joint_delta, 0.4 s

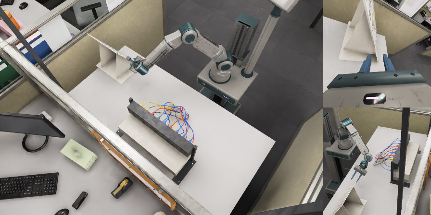R joints 48 39 14 91 -76 64 84, 426 -519 184, -32 -76 -57, -87 0 49, 35. Torso joints 498. Base. Camera 1088 348 1431, -35 -33 -88, -63 77 -4

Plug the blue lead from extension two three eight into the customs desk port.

R513542489425505490450500 B500500500
